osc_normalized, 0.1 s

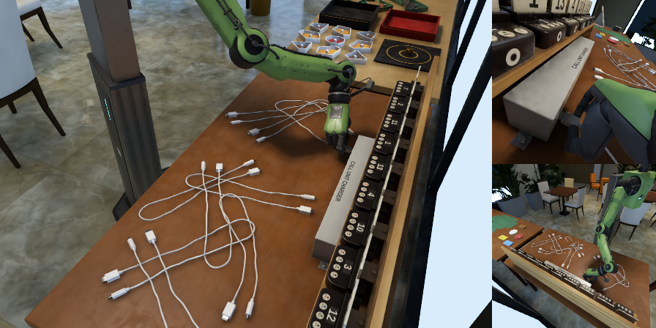R 354 -604 824, 14 -23 -96, -84 -55 1, 6, tips 17 32 107, 18 61 108, 6 46 63, -10 43 55. Base. Camera -366 -1206 1536, 40 64 -65, 85 -53 1

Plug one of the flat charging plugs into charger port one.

[0.002, -0.005, -0.002, 0.000, 0.000, 0.000, 1.00, 0.008, 0.011, -0.011, 0.010, -0.008, -0.011, 0.000, 0.000, 0.000, 0.000, 0.000, 0.000, 0.000, 0.000, 0.000]
